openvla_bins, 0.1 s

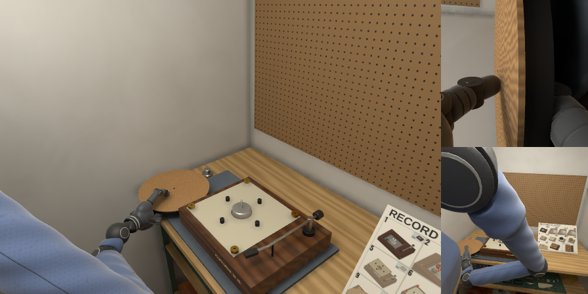R -224 219 1216, 45 -28 85, -4 94 33, 18, tips 0 -27 177, 15 13 190, -15 14 190. Base. Camera 796, -5 -88 -47

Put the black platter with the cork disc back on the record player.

127 126 126 136 130 124 0 128 147 118 128 129 128 128 128 128 128 128 128
